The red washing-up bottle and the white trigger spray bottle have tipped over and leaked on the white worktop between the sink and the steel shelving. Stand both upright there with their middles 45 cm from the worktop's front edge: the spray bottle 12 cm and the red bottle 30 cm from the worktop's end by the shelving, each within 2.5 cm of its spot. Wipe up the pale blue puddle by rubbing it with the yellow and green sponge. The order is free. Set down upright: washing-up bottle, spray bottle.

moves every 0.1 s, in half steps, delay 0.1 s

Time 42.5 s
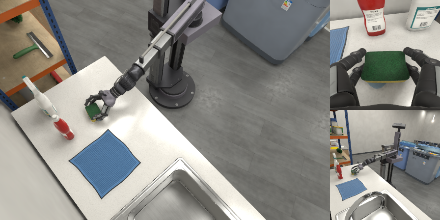C563 R424798394427549453446500584075t518454647i518546647m482546647r482454646e484768444

R500514477
R513504483502500499500
R531502512r500506500
R523502538
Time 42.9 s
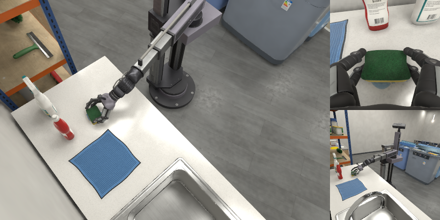C563 R426801391429554455446500584075t518454647i518546647m482546647r482455647e482768440

R492500549
R462502530r500505499
R446502500
R453500470
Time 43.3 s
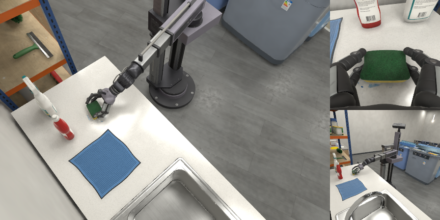C563 R423801399429554455446500584075t518454647i518546647m482546646r482454647e482768448

R473500448
R505500447500500500500
R537500457
R555500483
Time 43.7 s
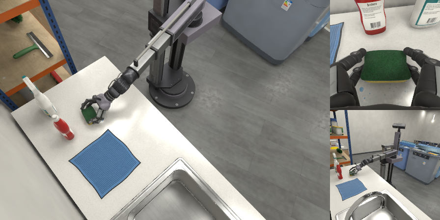C563 R420801389429554455446500584075t518454647i518546647m482546646r482455646e477768439

R558500511m500495501r500504500
R551500534
R538500552
R516500561m500494500
